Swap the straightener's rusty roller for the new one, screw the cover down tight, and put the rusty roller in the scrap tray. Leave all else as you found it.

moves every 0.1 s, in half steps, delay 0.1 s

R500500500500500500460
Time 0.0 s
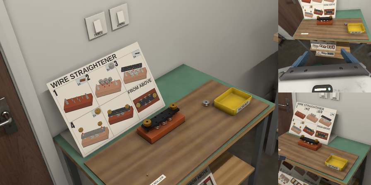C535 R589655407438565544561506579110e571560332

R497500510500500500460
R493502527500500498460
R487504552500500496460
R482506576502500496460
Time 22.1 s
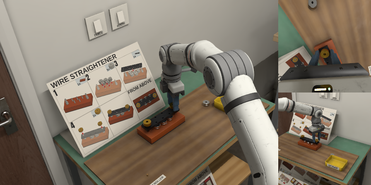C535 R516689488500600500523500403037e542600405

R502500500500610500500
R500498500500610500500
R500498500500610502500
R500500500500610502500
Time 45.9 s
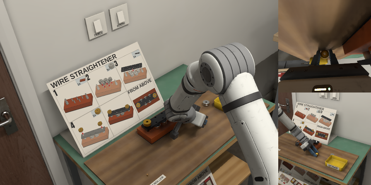C535 R542703481546571553425500566030e539591395

hold
hold
hold
hold
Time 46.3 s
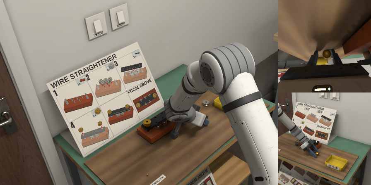C535 R542703481546571553425500566044e539591395

hold
R500480500
R500462502
R505452506494500505500
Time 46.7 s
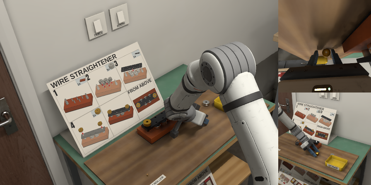C535 R542701482546571553425500566044e539590394

R509458509487500511500
R509474509480502518500
R502490504472502525500
R498498502469500527500
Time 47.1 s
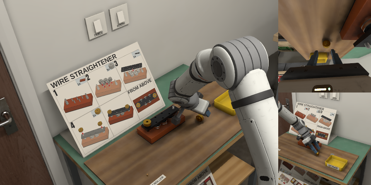C535 R544694483539581544425500566044e544585391

R500500502469500527500
R500500500469500529500
R500502500469500529500
R500502502469500529500
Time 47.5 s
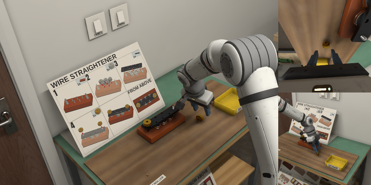C535 R543693483521595524425500567044e549586393

R500502502469500529500
R498500502469500529500
R500498502469500527500
R500500504469502527500
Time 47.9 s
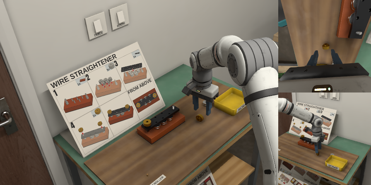C535 R543694483501600501426500567044e555591400

R502500504469502529500
R502500504469500529500
R502498502469500529500
R500500502469502529500
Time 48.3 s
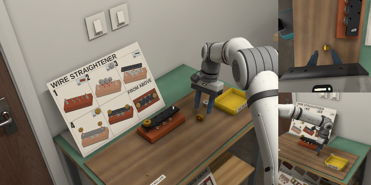C535 R544693484480596479426500567044e560601409

R500498502469502529500
R500500502469500527500
R500500500471500527500
R500504502472502525500
